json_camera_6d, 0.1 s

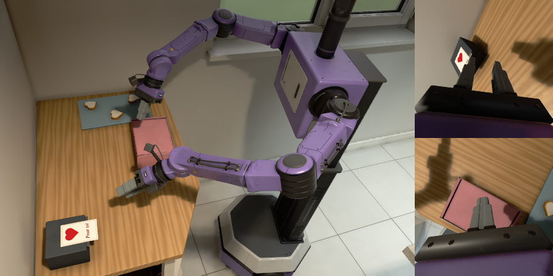R -245 -81 1226, -37 87 32, -80 -47 38, 0. L -254 166 1019, -86 46 21, 35 26 90, 34. Base. Camera 971, 11 -72 -68
{"right": {"position": [-0.245, -0.081, 1.226], "rotation": [-0.479, 0.114, -0.870, -0.796, -0.474, 0.376], "gripper": 0.000}, "left": {"position": [-0.254, 0.166, 1.019], "rotation": [-0.361, -0.850, 0.384, 0.355, 0.256, 0.899], "gripper": 0.034}, "base": [0.000, 0.000, 0.000]}

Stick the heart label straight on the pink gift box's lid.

{"right": {"position": [-0.245, -0.081, 1.226], "rotation": [-0.479, 0.115, -0.870, -0.796, -0.475, 0.376], "gripper": 0.002}, "left": {"position": [-0.257, 0.198, 0.994], "rotation": [-0.319, -0.802, 0.505, 0.227, 0.453, 0.862], "gripper": 0.031}, "base": [0.000, 0.000, 0.000]}
